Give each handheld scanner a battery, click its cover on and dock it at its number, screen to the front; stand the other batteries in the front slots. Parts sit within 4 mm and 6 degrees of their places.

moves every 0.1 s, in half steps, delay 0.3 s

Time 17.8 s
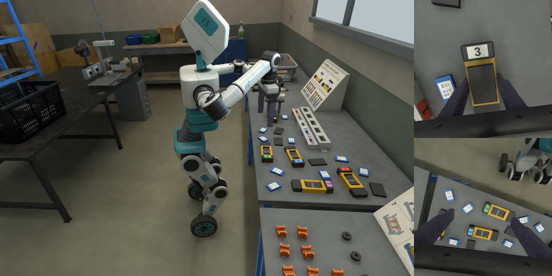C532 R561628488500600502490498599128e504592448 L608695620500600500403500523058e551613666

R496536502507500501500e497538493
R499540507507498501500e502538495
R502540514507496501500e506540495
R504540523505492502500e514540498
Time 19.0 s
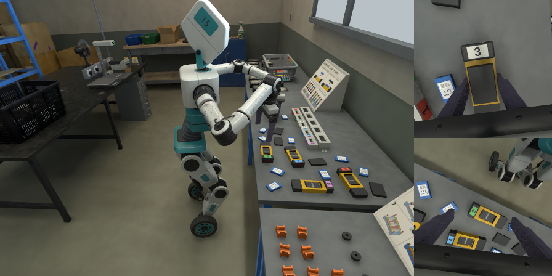C532 R562651498496599514478485596128e511617447 L608695620500600500403500523058e551612666

R506512537494482496500e534492511
R506512532494482496500e532492512
R506508528494484496500e530490513
R505506524494486496500e528490514
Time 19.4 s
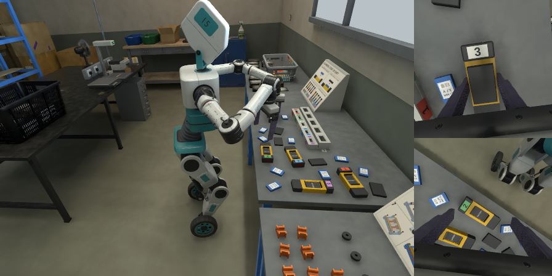C532 R564655507496599511465488593128e519617449 L608695620500600500403500523058e551613666

R504504518492488497500e524488509
R504504514494490496500e519486509
R502502510494492496500e516490506
R501502506497494497500e511494506
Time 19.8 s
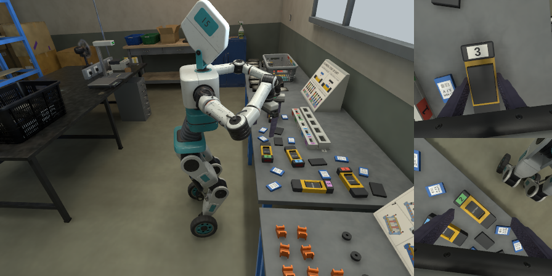C532 R565657513497600506454493589128e526615452 L608695620500600500403500523058e551612666

R502500504497496499500
R501500502
hold
hold
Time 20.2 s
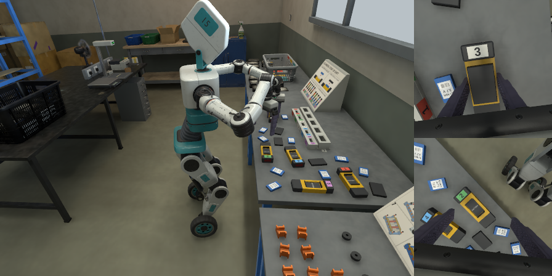C532 R566657516500600500448500585128e529613454 L608695620500600500403500523058e551612666

R505496511503508507460 L500482500
R510490526507518516460 L499462498
R514482544512530527460 L497438493493498499500
R517476556517540536462 L490422487483494501500
